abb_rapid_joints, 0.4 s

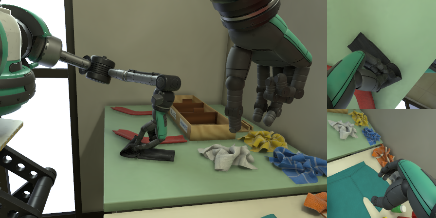R joints -4 103 23 101 112 -61 -12, 503 -380 278, -1 1 -100, 89 45 0, 49, tips 15 15 125, 23 79 126, 6 79 126, -10 40 66, -22 39 59. L joints 73 31 -75 90 76 -104 32, 416 112 43, -71 34 -62, -56 26 79, 0, tips 20 -46 122, 27 -56 126, 7 -50 123, -10 -43 56, -22 -42 51. Torso joints 220. Base. Camera 312 -685 377, 22 94 -26, 98 -21 4
T_ROB_R: MoveAbsJ [-3.8,103.2,22.7,101.0,112.4,-60.8,-12.1], vmax, fine, tool0;
T_ROB_R: g_MoveTo 49.3;
T_ROB_R: Set_thumb [15.1,14.8,124.7];
T_ROB_R: Set_index [23.3,78.9,125.5];
T_ROB_R: Set_middle [6.2,79.3,125.5];
T_ROB_R: Set_ring [-10.1,40.4,65.8];
T_ROB_R: Set_little [-21.7,38.9,59.4];
T_ROB_L: MoveAbsJ [73.4,30.6,-75.1,90.0,76.0,-104.1,31.9], vmax, fine, tool0;
T_ROB_L: g_MoveTo 0.0;
T_ROB_L: Set_thumb [19.7,-46.2,121.7];
T_ROB_L: Set_index [27.0,-55.9,126.2];
T_ROB_L: Set_middle [6.7,-49.6,122.9];
T_ROB_L: Set_ring [-10.1,-42.7,55.9];
T_ROB_L: Set_little [-21.8,-41.8,51.1];
Set_torso [220.1];
Set_base [0.0,0.0,0.0];

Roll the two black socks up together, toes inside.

T_ROB_R: Set_thumb [15.3,14.5,124.7];
T_ROB_R: Set_middle [6.2,78.9,125.5];
T_ROB_R: Set_ring [-10.2,40.5,65.5];
T_ROB_R: Set_little [-21.3,38.3,58.7];
T_ROB_L: MoveAbsJ [73.1,31.4,-74.5,91.5,74.6,-101.9,32.6], vmax, fine, tool0;
T_ROB_L: Set_thumb [17.8,-57.7,116.3];
T_ROB_L: Set_index [21.5,-45.4,121.2];
T_ROB_L: Set_middle [5.2,-46.6,120.4];
T_ROB_L: Set_ring [-10.1,-41.7,58.4];
T_ROB_L: Set_little [-21.3,-39.8,53.1];
Set_base [0.2,0.0,0.0];
